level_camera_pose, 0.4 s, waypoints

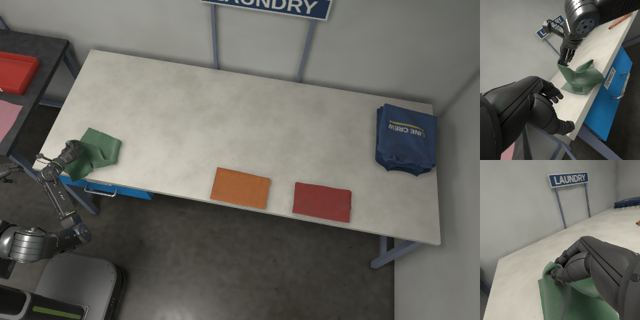R -758 1513 838, -27 50 82, 91 -15 39, 0, tips 13 32 105, 18 44 106, 4 44 107, -11 38 103, -23 40 92. L -981 1548 693, 29 91 29, -65 41 -64, 46, tips 13 -10 104, 18 -68 105, 3 -69 105, -10 -69 102, -23 -70 92. Base. Camera 2467, 2 89 45, 100 -2 0
R311878459473550582591485539000t500500500i500500500m500500500r500500500l500500500 L255887423529591529435541436046t500500500i500500500m500500500r500500500l500500500 B500500500

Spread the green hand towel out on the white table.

R307888464472556578590486542000t503526488i498484493m500490495 L253886424527592527434539435046r500499500
